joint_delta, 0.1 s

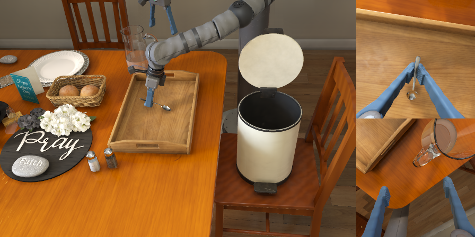R joints 91 39 -92 112 125 -107 97, 472 -136 963, 0 0 -100, 17 -99 0, 124. L joints 76 9 -90 35 -110 72 -43, 750 95 810, 21 -20 -96, -74 -67 -2, 0. Camera 1326 1117 1743, -43 -61 -66, -77 63 -9

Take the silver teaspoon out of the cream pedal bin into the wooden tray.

L489508509515493472564500
